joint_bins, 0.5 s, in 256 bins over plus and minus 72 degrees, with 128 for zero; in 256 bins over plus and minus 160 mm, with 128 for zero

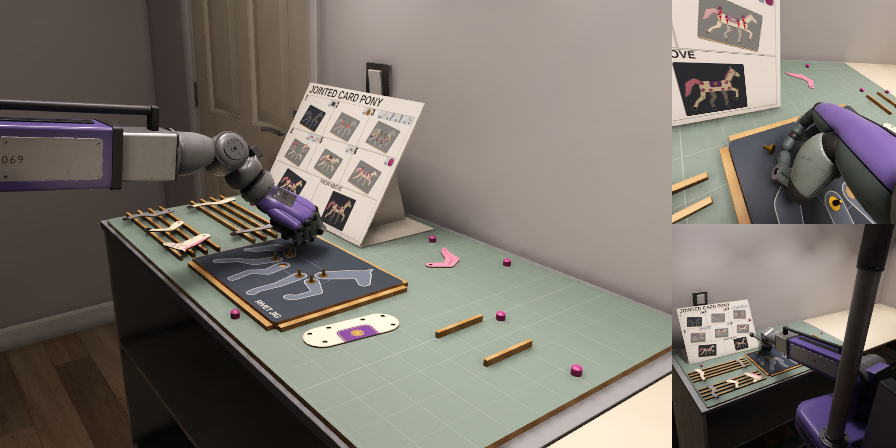R joints -13 82 72 -24 -47 70, 722 119 26, 21 27 -94, 78 -63 0, 0, tips 17 39 103, 20 54 103, 7 33 73, -8 29 66, -17 31 57. Torso joints 697. Base. Camera 326 -933 452, 38 86 -33, 91 -41 0

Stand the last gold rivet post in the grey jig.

119 133 187 110 84 115 21 128 123 129 127 134 129 127 130 136 128 129 133 128 128 133 128 128 128 128
